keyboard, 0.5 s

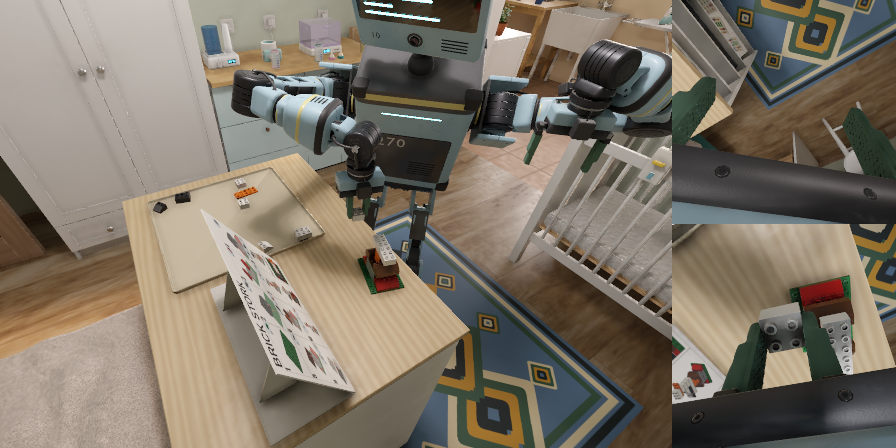R 65 571 679, 0 100 1, 97 0 24, 31. L 504 398 656, 0 100 0, 97 0 -25, 110. Base. Camera 1583, 1 67 74, 100 -2 0

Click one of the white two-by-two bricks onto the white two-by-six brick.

R> d59 f10 s31 x31
